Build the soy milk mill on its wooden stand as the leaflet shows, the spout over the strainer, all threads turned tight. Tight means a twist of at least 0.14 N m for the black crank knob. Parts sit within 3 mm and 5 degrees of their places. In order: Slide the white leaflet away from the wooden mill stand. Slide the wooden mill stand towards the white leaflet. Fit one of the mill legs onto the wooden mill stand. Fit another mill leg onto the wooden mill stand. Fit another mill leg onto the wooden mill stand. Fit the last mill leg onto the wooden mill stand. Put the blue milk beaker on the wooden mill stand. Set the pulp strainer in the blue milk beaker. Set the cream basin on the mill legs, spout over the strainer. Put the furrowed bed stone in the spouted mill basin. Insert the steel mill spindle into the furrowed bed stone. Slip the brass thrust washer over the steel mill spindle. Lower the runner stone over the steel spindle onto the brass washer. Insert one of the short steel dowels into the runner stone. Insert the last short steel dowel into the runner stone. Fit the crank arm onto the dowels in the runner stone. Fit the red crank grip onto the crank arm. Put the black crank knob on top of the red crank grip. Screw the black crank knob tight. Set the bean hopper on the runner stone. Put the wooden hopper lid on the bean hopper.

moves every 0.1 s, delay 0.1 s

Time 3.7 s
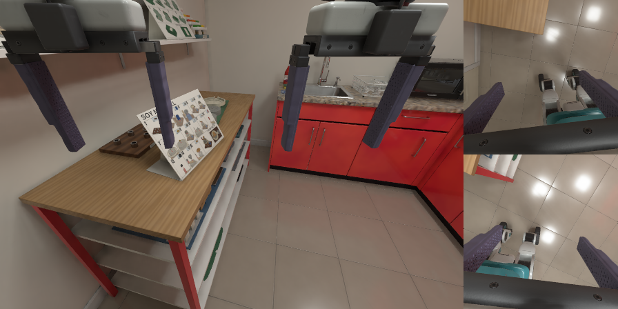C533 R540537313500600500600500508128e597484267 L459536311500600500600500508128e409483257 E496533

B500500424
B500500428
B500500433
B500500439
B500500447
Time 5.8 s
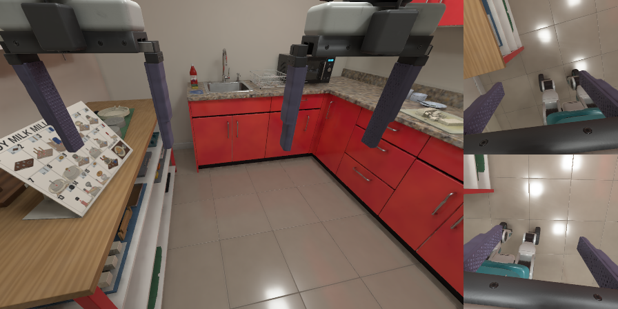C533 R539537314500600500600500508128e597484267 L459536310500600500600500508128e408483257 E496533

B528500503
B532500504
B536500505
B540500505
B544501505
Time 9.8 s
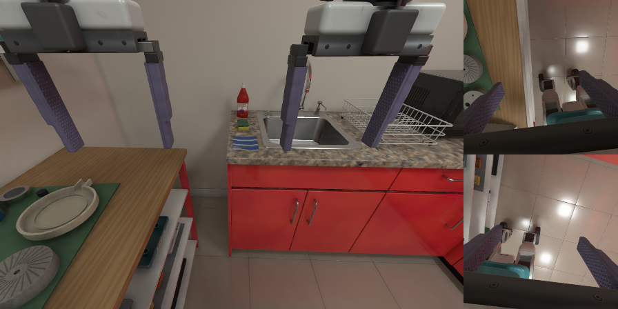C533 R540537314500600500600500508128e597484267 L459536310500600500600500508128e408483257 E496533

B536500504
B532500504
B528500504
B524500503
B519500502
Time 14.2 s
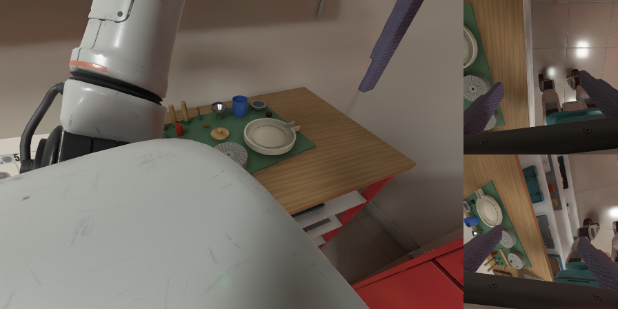C544 R583532257476580556478551417128e583492146 L560531302500600500547500412128e491478326 E562545

R490473527517525530500e506520482
R494468523517526534500e505522481
R500464519517525538500
R506461514517524542500
R512460508517524545500e501525481
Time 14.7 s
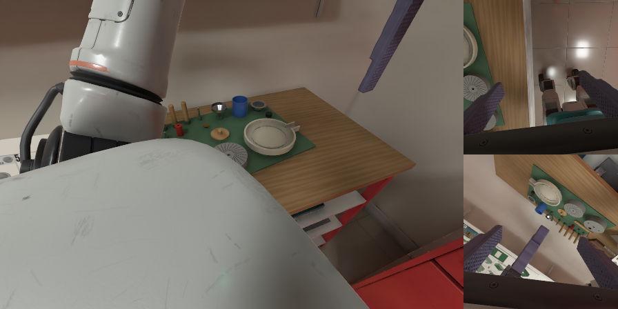C544 R580516270473540588416535458128e585502137 L560532302500600500547500412128e491478327 E562545

R519459501518523548500e499526479
R526460493519521550500e497526479
R534464486519520551500e495525479
R540469478521519552500
R544476470523517553500
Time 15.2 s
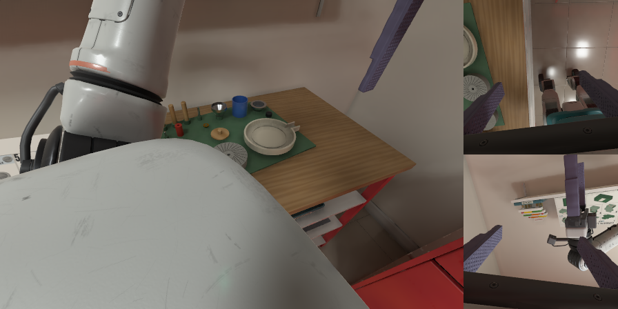C544 R592497268495496600408462494128e584513128 L560531302500600500547500412128e491478327 E562545

R548484464524516554500e491524481
R551492460526515554500e490518484
R552500462527514555500e493511490
R548508474524511553500
R539512492517507547500
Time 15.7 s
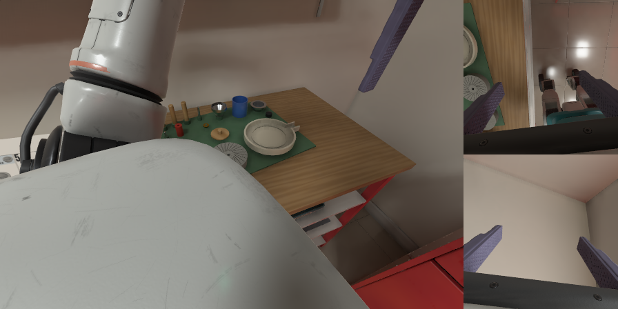C544 R621490248549473583492404474128e579523119 L560531302500600500547500412128e491478327 E562545

R528514506511504540500
R518516513508503535500e511479519
R511517515506503533500e509477519
R506519514504504532500e508477519
R504523510503505531500e506480519
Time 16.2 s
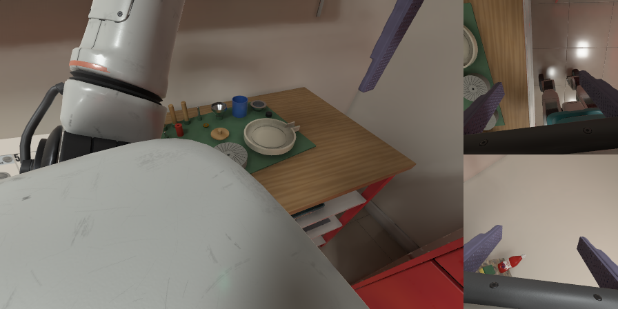C544 R632498251565498576549424457128e583515126 L560531302500600500547500412128e491478326 E562545

R506526504502508531500e504481517
R509530496500512531500e503483515
R512535486498515531500e501484513
R514539475497518531500e500488509
R512539465495521530500e499490507
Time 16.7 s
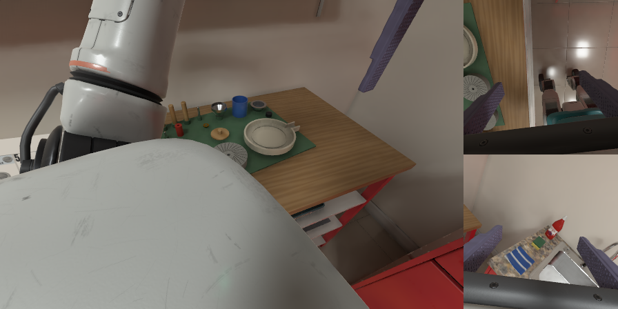C544 R636513251568536564573463443128e586506135 L560532302500600500547500412128e491478326 E562545

R507539460494522529500e499491506
R500536459493521528500e499492505
R494532459493519526500e499493504
R489526462493518524500e499494504
R485520466493516522500e499494505
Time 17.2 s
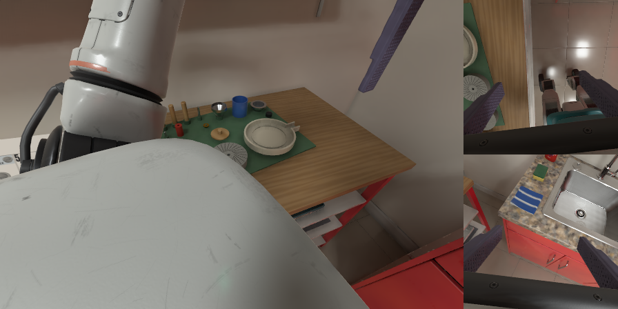C544 R638535228554578530555494417128e585501137 L560532302500600500547500412128e491478327 E562545

R482515471493513520500e499495504
R482511475494510517500e499495503
R483507479495509515500
R484504483496508512500
R486503487496506510500
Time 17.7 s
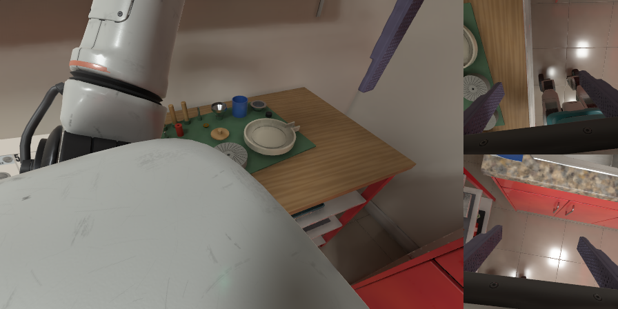C544 R630541215531594513538500407128e584500138 L560532302500600500547500412128e491478327 E562545

R490502490497504508500
R493501493498502505500
R496500496499501503500
hold
hold
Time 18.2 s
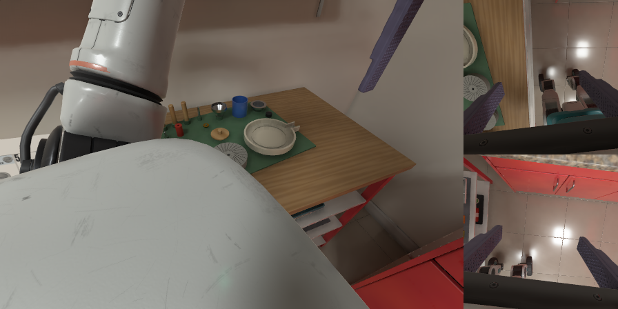C544 R624542210520598507531500405128e584499139 L560532302500600500547500412128e491478327 E562545

hold
hold
E497500
E484500
E461499
E431499
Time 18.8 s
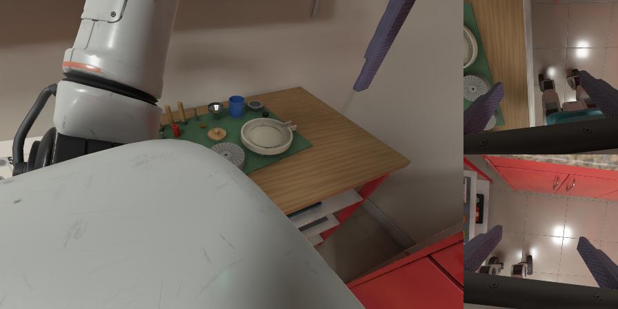C544 R625542217519598508537500407128e590499144 L556532305500600500552500415128e485478326 E559545

E401498
E374497
E354497
E342496
E339496
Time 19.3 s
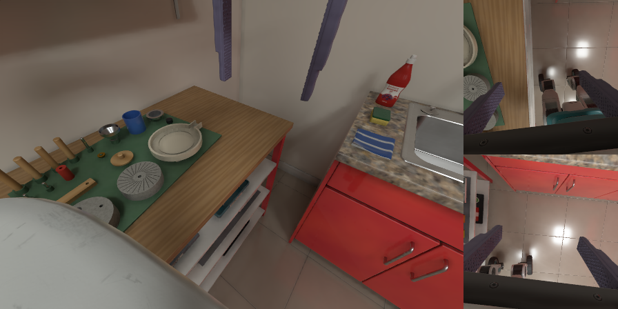C544 R606542297510598518587500450128e624500217 L497532322500600500594500466128e429478294 E520544

E343497
E356497
E376497
E403498
E434499
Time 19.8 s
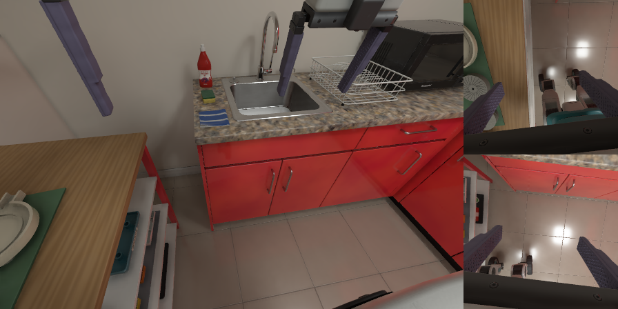C543 R537543348496598520598500518128e602500299 L438532297500600500594500535128e404479232 E480543

hold
hold
hold
hold
hold
hold
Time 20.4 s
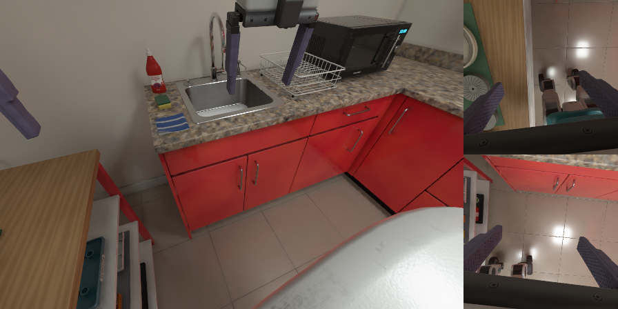C543 R516543352493598519594500535128e589500315 L427532285500600500586500550128e405479215 E470543

hold
B500500496
B500500484
B500500467
L501500501 B500500451
R502501500 L502500501 B500500441
R502500500 B500500438
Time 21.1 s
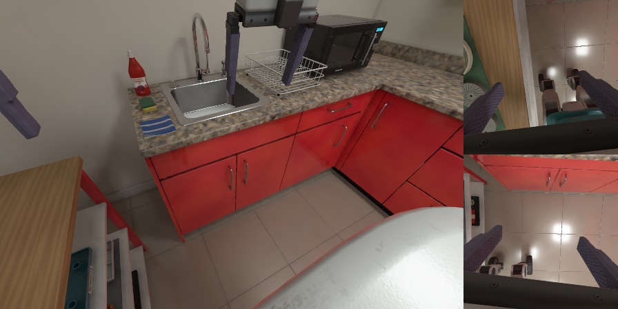C543 R516543352493598519594500535128e591500313 L427532285500600500586500550128e405479217 E470543

B500500442
B500500451
R499500500 B500500466
B501500484
R498500500 L498500499 B508500497
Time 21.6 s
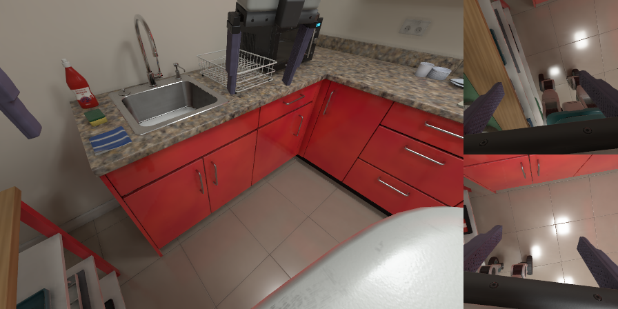C543 R517543352492598519594501535128e589500315 L427532285500600500586501550128e405479215 E470543

B520500501
B531500501
B531500500
B520500500
B506500501
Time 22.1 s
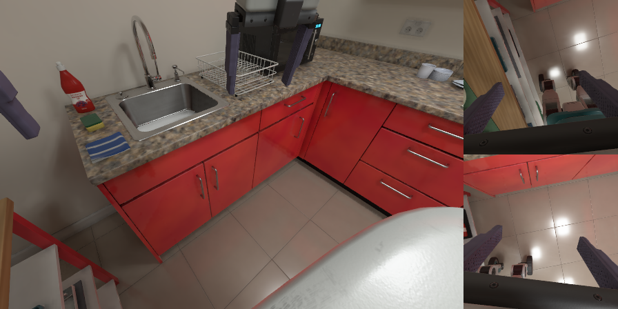C543 R516543352493598519594500535128e589500315 L427533285500600499586500550128e405479214 E470543

R502497495 B498500504
B497500508
B499500513
B501500517
B501500521
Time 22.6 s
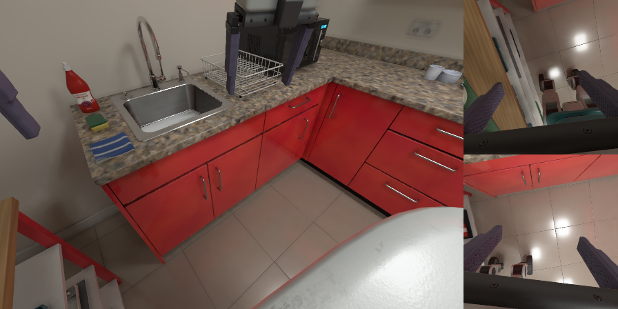C543 R516543352492598519594500535128e588500316 L427532285500600500586500550128e405479214 E470543

B500500526
R499500500 B500500530
B500500534
B500500538
B500500542
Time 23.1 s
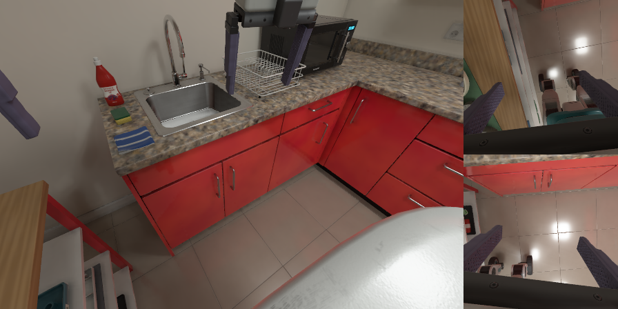C543 R516543353493598519594500535128e587500316 L427532285500600500586500550128e405479213 E470543

L500500499 B500500545
B500500549
B500500553
B500500556
B500500559
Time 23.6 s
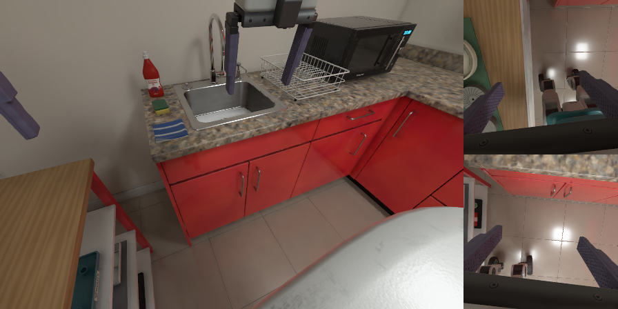C543 R516543353493598519594500535128e586500317 L427532285500600500586500550128e404479212 E470543

R499500500 B500500562
B500500565
L499500499 B500500568
B500500571
B500500573
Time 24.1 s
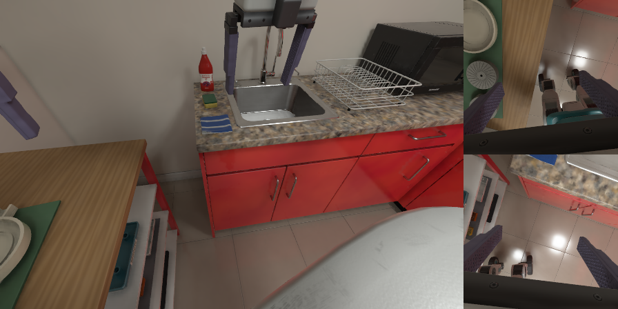C543 R516543353493598519594500535128e585500317 L426532285500600500586500550128e404479211 E470543

B500500575
B500500577
B500500579
B500500581
B500500583
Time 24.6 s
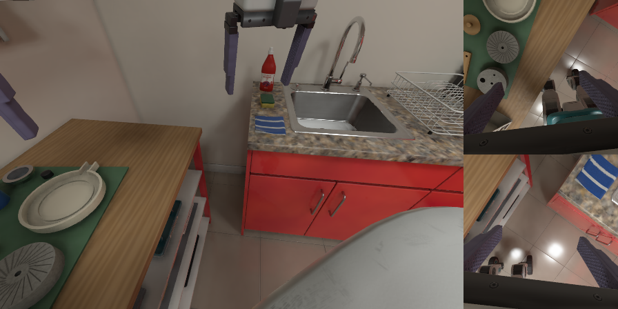C543 R516543353493598519594500535128e585500318 L426532285500600500586500550128e404479211 E470543

B500500584
B500500585
B500500585
B500500586
B500500587
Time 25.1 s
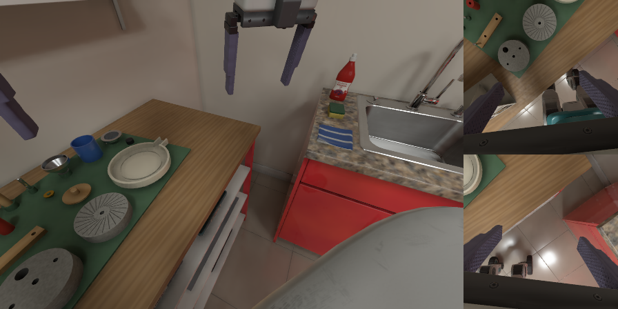C543 R516543353493598519594500535128e584500318 L426532285500600500586500550128e404479211 E470543

B500500587
B500500587
B500500586
B500500586
B500500585
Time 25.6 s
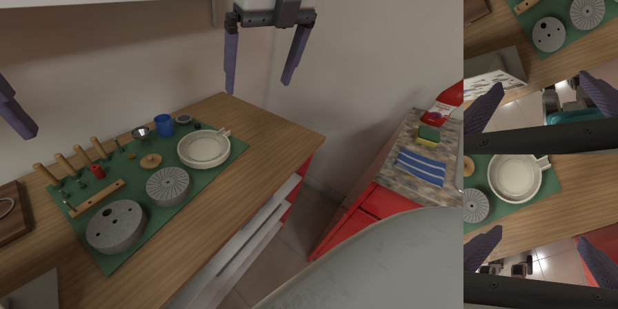C543 R516543353493598519594500535128e585500318 L426532285500600500586500550128e404479211 E470543

B500500585
B500500584
B500500582
B500500580
B500500579
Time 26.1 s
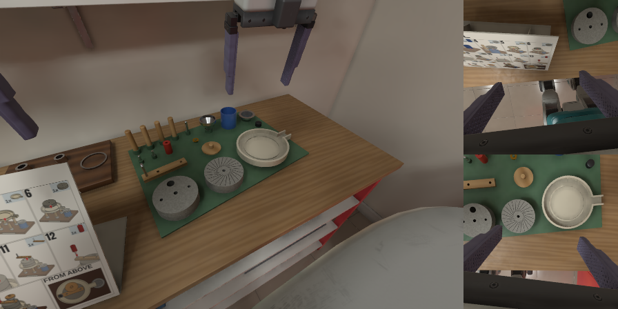C543 R516543353493598519594500535128e585500318 L426532285500600500586500550128e404479211 E470543

B500500577
B500500575
B500500573
B500500570
B500500567
